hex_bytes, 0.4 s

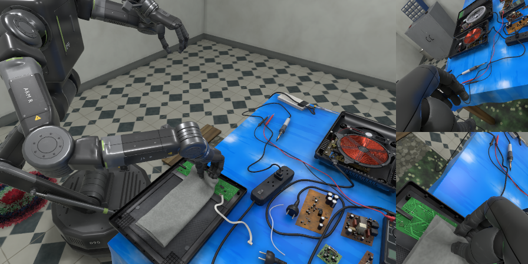R 17 620 554, -7 99 -9, 63 11 77, 0, tips 15 38 125, 22 52 126, 3 51 126, -12 47 122, -28 49 109. L -84 342 888, 17 98 -5, -96 17 24, 28, tips 15 -25 124, 21 -68 125, 4 -68 125, -12 -69 122, -28 -71 109. Camera 667, 0 63 78, 100 0 0

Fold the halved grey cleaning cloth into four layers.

7FC8288307D9803803FFF800800800800800800800800800800800800800800800800800800800800800B47800800800800800800800800800800800800800800800
